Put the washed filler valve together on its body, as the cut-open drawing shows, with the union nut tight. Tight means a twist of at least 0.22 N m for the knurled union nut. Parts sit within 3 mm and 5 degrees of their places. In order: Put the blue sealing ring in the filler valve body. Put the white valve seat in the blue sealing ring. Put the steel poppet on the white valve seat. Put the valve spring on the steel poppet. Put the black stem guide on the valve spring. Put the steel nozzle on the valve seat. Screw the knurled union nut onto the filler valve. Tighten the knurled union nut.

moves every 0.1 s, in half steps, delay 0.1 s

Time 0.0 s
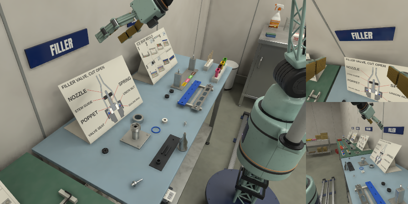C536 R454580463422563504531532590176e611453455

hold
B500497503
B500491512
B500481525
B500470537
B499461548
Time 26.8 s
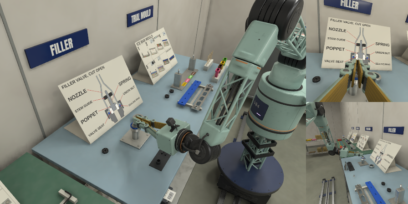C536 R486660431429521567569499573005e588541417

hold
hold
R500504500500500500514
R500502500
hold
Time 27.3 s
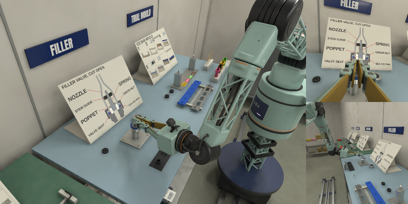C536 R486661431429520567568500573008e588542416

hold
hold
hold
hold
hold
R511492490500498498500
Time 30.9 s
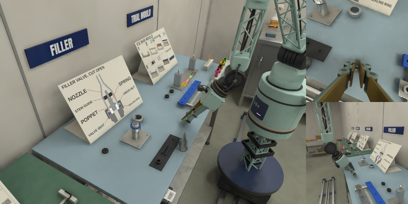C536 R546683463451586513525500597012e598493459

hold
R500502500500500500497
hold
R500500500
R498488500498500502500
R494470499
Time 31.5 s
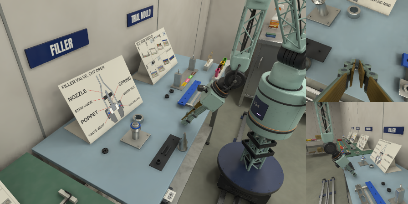C536 R546683462451586513526500597011e599493459

R479446493503498506500
R459430483507496507500
R446422477507496505500
R440420474507496505500
R436420472507496505500
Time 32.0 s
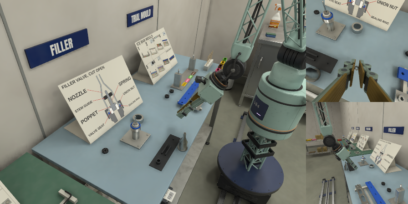C536 R535664458446583515523497597011e610481465

R434426471506496503500
R425432470
R419442466500496502500
R414456463500496500500
R410466462498494498500
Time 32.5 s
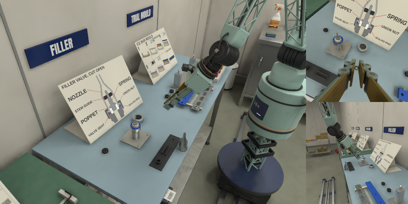C536 R518649451446583516520495598011e614477469

R406480460497494496500
R404488460496492499500
R404496460494492499500
R410498463492492499500
R423498470492492501500
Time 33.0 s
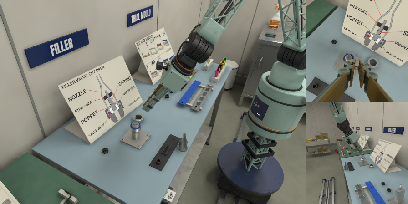C536 R491645439451586510515497599011e602485469

R441498478494492503500
R462498485
R477498491497496504500
hold
hold
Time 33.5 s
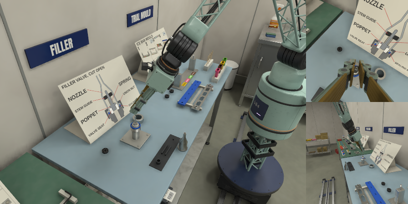C536 R482645435450587506511499599011e598489469

hold
R500508500
R498516500
R498518500
R500514502
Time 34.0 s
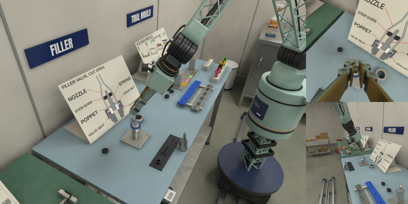C536 R481648435449586506511500599011e596490469

R502512500
R500514500
R500518500
R500522500
R500526500
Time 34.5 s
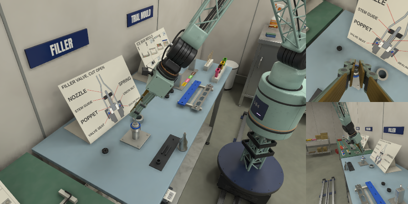C536 R482652435449586506511500599011e594492468

R500526500
R500526500
R500524500
R500520500
R500510500
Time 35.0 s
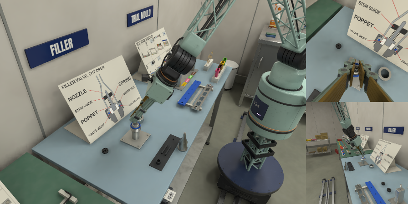C536 R482658435449586506511500599011e591495466

R500504500
hold
hold
R500502500500500500515
R500500500
hold
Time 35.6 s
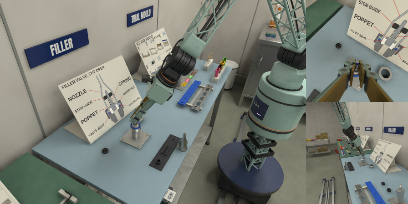C536 R482659435449586506511500599012e591495466

hold
hold
hold
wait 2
R500484500
R500466500
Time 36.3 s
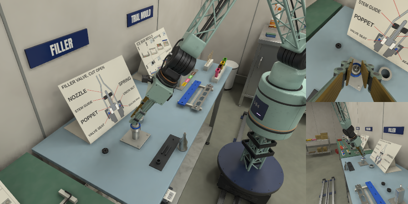C536 R482659435449586506511500599027e591495466

R500448498
R497444496500500500507
R487464490
R473490479500498502519
R453528464501498506500
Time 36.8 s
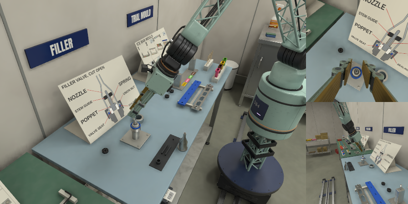C536 R480647434449586505511500599037e596490468

R439548454501498510510
R432562446502498512500
R428568445500498512503
R432568446500498514500
R435566452500496514500
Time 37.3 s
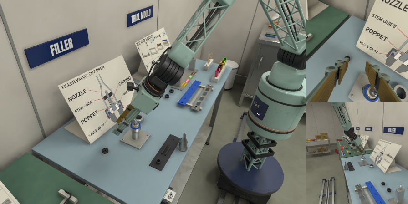C536 R462663420443582506509499600056e582510456

R446556459500496512500
R460542469499498510500
R475524479499498508500
R484514486
R493506495499498504500
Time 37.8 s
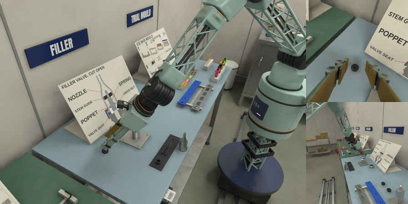C536 R453673413439579506508499600056e576521451

R497502496499498504500
hold
R500500500
hold
R500502500
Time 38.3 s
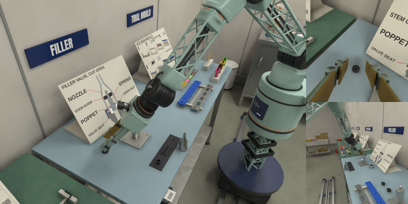C536 R453673413437578505507500600056e576522450

R496512501500498500500
R492526501500496500494
R488540502500496500500
R488544500500498500488
R492538499
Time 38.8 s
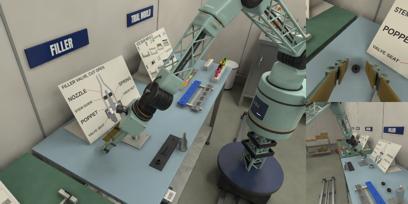C536 R451681413438578504505500600046e572527450

R494524499
R498508500
R500504500498500500481
R502502500498502500500
R500500500500504500500
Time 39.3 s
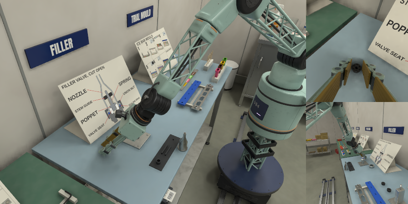C536 R450684413437578503506500600030e571530449

R500500500
hold
R502500500500500500494
R500500500
R500498500
R500482502
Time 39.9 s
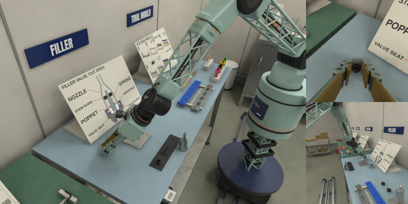C536 R450684413437578504507500600029e571530449

R504462503
R518432512
R529410520500502500500
R540398529
R547402532
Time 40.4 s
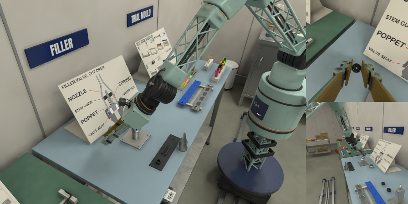C536 R455665416436577504507501600029e579515454

R556412541501504496500
R567422548
R578442554
R582462558502504498500
R572482553
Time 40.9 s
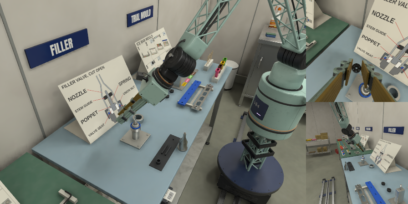C536 R473647428436577504508502600029e595493464

R558496543503504496500
R538502529503504496500
R522502517
hold
hold
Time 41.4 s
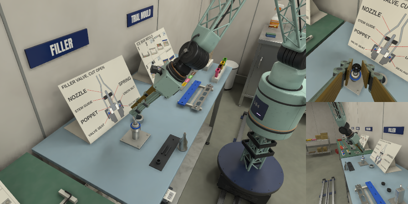C536 R483646435437578506510500600029e600488467

hold
R500508500
R500516500
R498518500
R500514500
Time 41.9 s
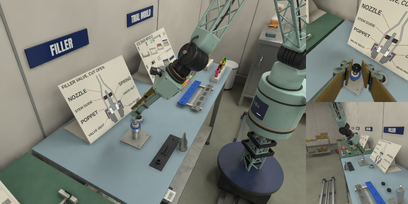C536 R483648435438578506510500599029e599489466

R500514500
R500516500
R500520500
R502520500
R500518500
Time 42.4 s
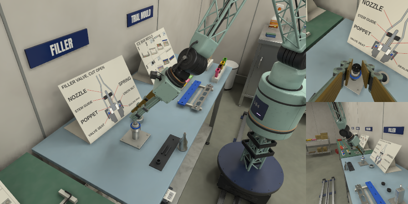C536 R483653435438578506510500599029e596492464

R500514500
hold
hold
R500502500500500500515
R500500500
hold
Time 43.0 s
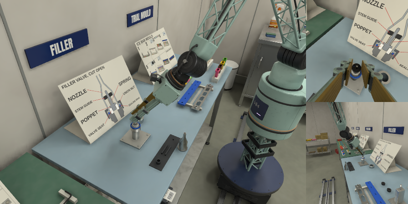C536 R483655435437578506510500599029e595493464

hold
hold
hold
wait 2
R508486501
R520472497500500500503
